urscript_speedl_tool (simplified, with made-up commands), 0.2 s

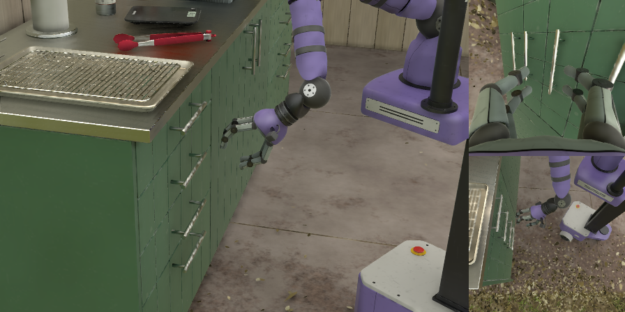R 19 769 1602, -74 67 6, -67 -75 3, 55, tips 18 -35 147, 18 35 147, -18 35 147, -18 -35 147. Camera 1495, 1 44 90, 100 -2 0

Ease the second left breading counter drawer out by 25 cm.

speedl(in_tool([-0.018, 0.021, 0.108, -0.35, -0.33, 0.37]), a=5)
rq_move(144)
set_thumb([0.000, 0.000, 0.000])
set_index([0.000, 0.000, 0.000])
set_middle([0.000, 0.000, 0.000])
set_ring([0.000, 0.000, 0.000])
